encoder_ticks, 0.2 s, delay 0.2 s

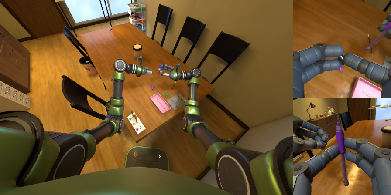R joints 6 30 78 98 -107 21, 676 -46 256, 46 89 1, 89 -46 -4, 5, tips 0 -12 145, 12 10 146, -12 10 146. L joints -2 24 106 64 -94 72, 673 43 233, 67 -45 -58, -48 -87 12, 0, tips 0 10 129, 12 -6 130, -12 -9 131. Torso joints 519. Base. Camera 104 6 741, 54 5 -84, 9 -100 0
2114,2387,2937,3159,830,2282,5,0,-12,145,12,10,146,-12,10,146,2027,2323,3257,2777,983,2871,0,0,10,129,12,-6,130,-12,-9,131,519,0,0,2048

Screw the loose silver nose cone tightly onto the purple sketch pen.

2114,2387,2937,3159,830,2282,0,0,4,138,12,-2,141,-12,-1,141,2031,2361,3163,2976,963,2416,0,0,9,128,12,-6,130,-12,-6,129,519,0,0,2048
